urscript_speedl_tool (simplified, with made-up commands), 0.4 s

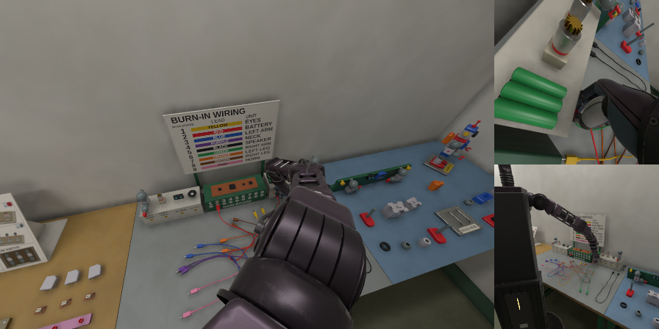R 143 743 512, -34 94 -2, 94 34 -8, 3, tips 7 35 103, 21 47 106, 4 53 105, -8 36 47, -19 35 42. Base. Head -60 46. Camera 794, 0 72 69, 100 0 0

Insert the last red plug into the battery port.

speedl(in_tool([-0.017, 0.006, -0.002, 0.00, 0.00, 0.00]), a=5)
rq_move(255)
set_thumb([0.000, 0.000, 0.000])
set_index([0.000, 0.000, 0.000])
set_middle([0.000, 0.000, 0.000])
set_ring([0.000, 0.000, 0.000])
set_little([0.000, 0.000, 0.000])
set_base([0.001, -0.001, 0.002])
set_head([0.00, 0.00])
